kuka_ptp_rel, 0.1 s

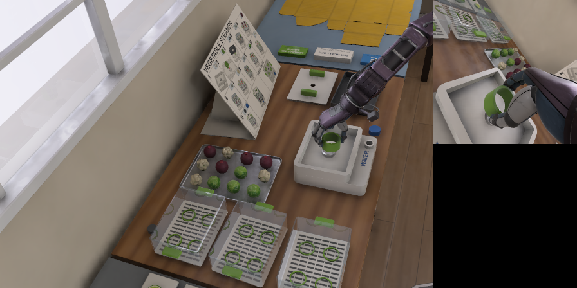R joints 113 26 -119 108 75 -38 52, 502 24 118, 0 1 -100, 75 66 0, 46, tips 13 9 104, 20 67 105, 5 67 105, -8 36 47, -18 35 43. Torso joints 628. Base. Camera 26 916 1057, 54 -51 -67, -76 -63 -13

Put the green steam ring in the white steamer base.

PTP_REL {A1 -1.01, A2 0.45, A3 -0.57, A4 -0.81, A5 -0.57, A6 0.89, A7 -0.84}
GRIP(31.2)
